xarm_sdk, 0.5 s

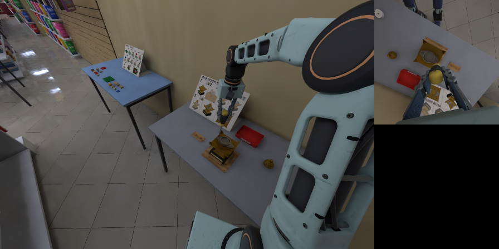R 518 152 309, -1 -2 -100, -32 95 -1, 31. Base. Camera -5 162 750, 66 23 -72, 34 -94 0
arm.set_servo_cartesian([517.9, 152.3, 309.5, -179.2, -0.8, -161.6])
arm.set_gripper_position(188)
base.move(0.0, 0.0, 0.0)

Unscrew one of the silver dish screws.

arm.set_servo_cartesian([515.5, 152.8, 305.6, -180.4, 0.0, -92.5])
arm.set_gripper_position(131)
